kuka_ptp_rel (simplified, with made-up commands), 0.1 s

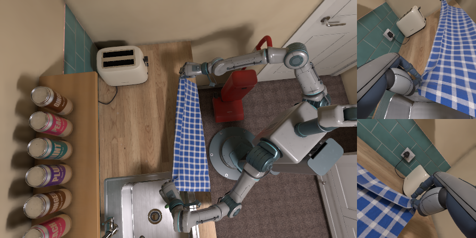R joints 129 -1 39 80 -25 6 -16, 653 164 307, 37 31 -87, 57 66 48, 0, tips 17 48 120, 21 61 122, 2 49 122, -12 51 120, -27 54 107. L joints 146 129 90 100 -40 -135 16, 257 599 324, 9 -6 -99, -98 16 -9, 0, tips 18 -51 119, 20 -64 122, 3 -47 121, -13 -52 119, -27 -54 107. Torso joints 791. Camera 313 505 1358, 16 -15 -98, -68 -74 0

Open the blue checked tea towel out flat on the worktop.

R: PTP_REL {A1 -1.15, A2 -2.09, A3 -1.13, A4 -2.07, A5 0.82, A6 0.34, A7 0.40}
L: PTP_REL {A1 -0.08, A2 -0.04, A3 -1.76, A4 -0.32, A5 -5.39, A6 3.73, A7 -0.08}
